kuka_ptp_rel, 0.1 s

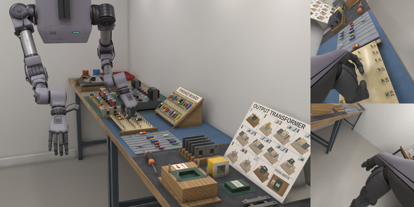R joints 26 -12 61 164 51 -172, 620 -38 901, 0 -1 -100, 100 0 0, 96, tips 15 -12 123, 26 105 124, 5 106 125, -16 106 122, -40 102 103. L joints -52 3 121 -16 -49 35, 134 317 859, -21 -4 -98, -89 -41 20, 7, tips 16 -31 108, 22 -63 109, 5 -43 74, -11 -41 66, -27 -38 59. Torso joints 606. Base. Camera 2176 -24 1516, -94 23 -27, 24 97 1

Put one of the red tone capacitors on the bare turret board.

L: PTP_REL {A1 3.12, A2 1.70, A3 -0.96, A4 1.46, A5 -1.73, A6 0.07}
L: GRIP(7.6)
